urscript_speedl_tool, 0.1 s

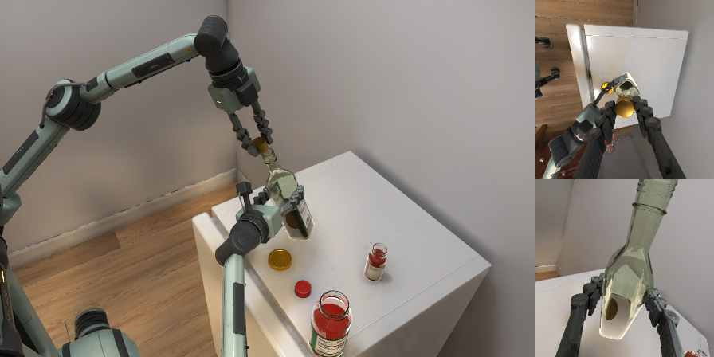R 41 661 698, 42 22 88, 89 -28 -36, 61. L -20 512 696, 31 95 5, 69 -27 67, 31. Camera 832, 0 66 75, 100 0 0

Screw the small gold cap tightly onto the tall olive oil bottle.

speedl(in_tool([0.000, 0.000, 0.000, 0.00, 0.00, 0.00]), a=5) # right
rq_move(149) # right
speedl(in_tool([-0.018, 0.004, 0.022, 0.00, 0.00, 0.00]), a=5) # left
rq_move(214) # left
